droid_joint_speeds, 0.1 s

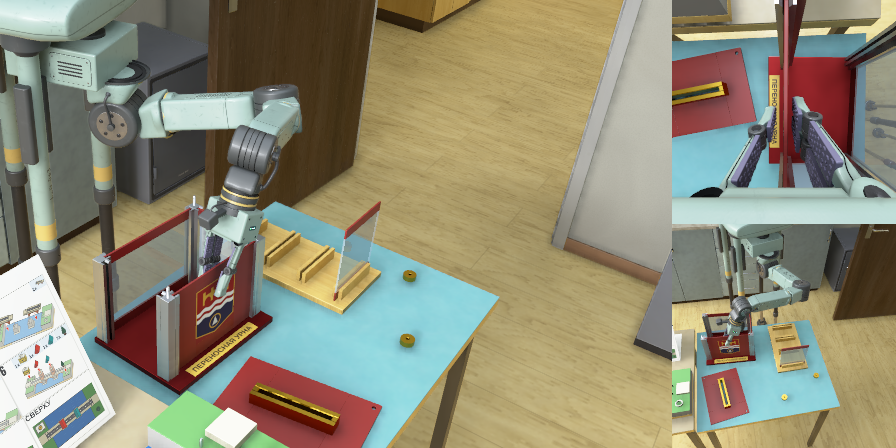R joints -6 103 77 90 68 84 24, 598 -424 914, -13 -33 -94, -93 36 0, 20. Torso joints 550. Base. Camera 962 -1507 1795, -13 83 -54, 97 22 11

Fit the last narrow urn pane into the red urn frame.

[0.10, 0.26, -0.21, -0.32, -0.22, 0.29, 0.05, 0.72, -0.001, 0.000, 0.000, 0.00]
